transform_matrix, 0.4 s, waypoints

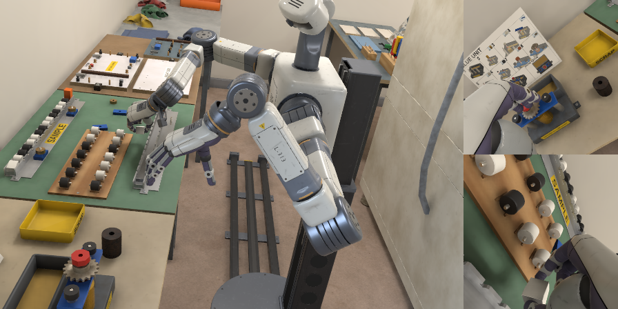R 553 -187 49, 1 -49 -87, 100 9 -4, 15, tips 15 25 124, 16 65 125, 6 45 63, -10 41 57, -22 41 52. L 352 516 311, 0 0 -100, -100 0 0, 96, tips 15 12 123, 21 -106 124, 4 -106 125, -13 -107 122, -28 -104 102. Base. Camera 311 1315 813, -6 -88 -48, -99 0 12
right matrix: -0.096 0.995 0.009 0.553 0.868 0.088 -0.488 -0.187 -0.487 -0.038 -0.873 0.049; gripper: 0.015; thumb: 0.015 0.025 0.124; index: 0.016 0.065 0.125; middle: 0.006 0.045 0.063; ring: -0.010 0.041 0.057; little: -0.022 0.041 0.052
left matrix: -0.001 -1.000 0.000 0.352 -1.000 0.001 0.000 0.516 0.000 0.000 -1.000 0.311; gripper: 0.096; thumb: 0.015 0.012 0.123; index: 0.021 -0.106 0.124; middle: 0.004 -0.106 0.125; ring: -0.013 -0.107 0.122; little: -0.028 -0.104 0.102
base: 0.000 0.000 0.000

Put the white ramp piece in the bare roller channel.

right matrix: -0.541 0.839 0.054 0.537 0.824 0.542 -0.165 -0.099 -0.168 -0.045 -0.985 0.052; gripper: 0.000; thumb: 0.016 0.040 0.120; index: 0.017 0.050 0.121; ring: -0.010 0.042 0.057; little: -0.022 0.042 0.051
